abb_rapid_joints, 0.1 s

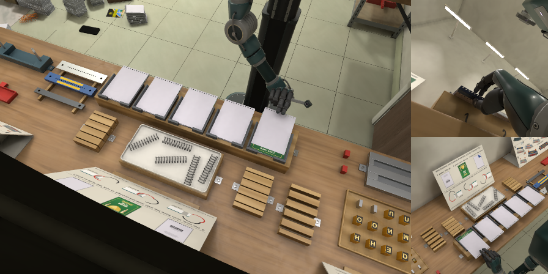R joints 7 -6 -79 45 -123 -108 131, 357 124 65, 100 -2 10, -10 -6 99, 12, tips 15 33 124, 24 60 126, 6 60 125, -10 40 62, -22 40 57. Torso joints 787. Base. Camera 935 83 817, -46 -18 -87, -38 93 1
MoveAbsJ [7.3,-5.8,-79.4,44.5,-122.9,-107.6,130.9], vmax, fine, tool0;
g_MoveTo 12.5;
Set_thumb [15.0,32.7,124.3];
Set_index [23.9,60.1,125.7];
Set_middle [6.1,60.1,125.2];
Set_ring [-9.9,39.7,61.9];
Set_little [-21.6,39.6,57.4];
Set_torso [787.4];
Set_base [0.0,0.0,0.0];

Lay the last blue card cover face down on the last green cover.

MoveAbsJ [6.2,-5.0,-79.9,46.6,-123.2,-107.3,129.6], vmax, fine, tool0;
g_MoveTo 11.3;
Set_thumb [15.0,33.4,124.2];
Set_index [23.4,59.9,125.7];
Set_middle [6.0,60.2,125.1];
Set_ring [-9.9,39.2,63.9];
Set_little [-21.6,39.7,59.0];
